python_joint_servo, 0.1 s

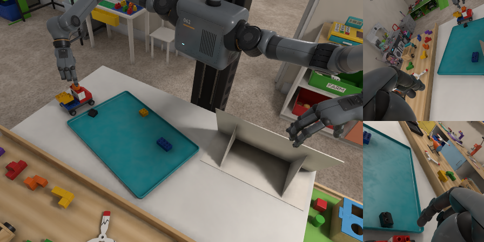R joints 43 95 -47 106 121 -49 -39, 551 -346 909, 3 4 -100, 61 79 5, 26, tips 17 17 123, 26 75 125, 6 44 74, -13 41 67. L joints 41 99 -7 67 122 -104 -51, 461 560 1162, 0 0 -100, -62 78 0, 96, tips 17 13 122, 29 -106 123, 6 -107 125, -18 -107 121. Torso joints 579. Base. Camera 1008 502 1607, -59 -36 -72, -59 80 8
right.servo_j([0.758, 1.661, -0.828, 1.850, 2.108, -0.853, -0.687])
right.gripper.move(0.026)
right.move_thumb(0.017, 0.017, 0.123)
right.move_index(0.026, 0.075, 0.125)
right.move_middle(0.006, 0.044, 0.074)
right.move_ring(-0.013, 0.041, 0.067)
left.servo_j([0.717, 1.722, -0.129, 1.178, 2.136, -1.816, -0.892])
left.gripper.move(0.096)
left.move_thumb(0.017, 0.013, 0.122)
left.move_index(0.029, -0.106, 0.123)
left.move_middle(0.006, -0.107, 0.125)
left.move_ring(-0.018, -0.107, 0.121)
torso.move(0.579)
base.move(0.000, 0.000, 0.000)

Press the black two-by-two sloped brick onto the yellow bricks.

right.servo_j([0.792, 1.599, -0.805, 1.839, 2.118, -0.946, -0.759])
right.gripper.move(0.014)
right.move_thumb(0.017, 0.027, 0.124)
right.move_index(0.025, 0.064, 0.125)
right.move_middle(0.006, 0.044, 0.075)
right.move_ring(-0.013, 0.041, 0.066)
left.servo_j([0.721, 1.718, -0.131, 1.177, 2.132, -1.817, -0.891])
